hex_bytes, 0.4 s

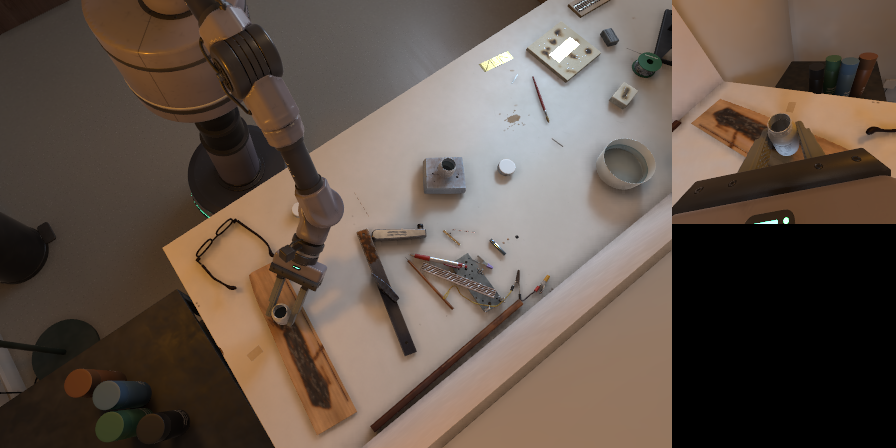R -121 1027 154, -35 57 -74, -91 -1 42, 41. Camera 1873, 0 94 34, 100 0 0

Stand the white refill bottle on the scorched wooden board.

7AF7F8839800800800AF0
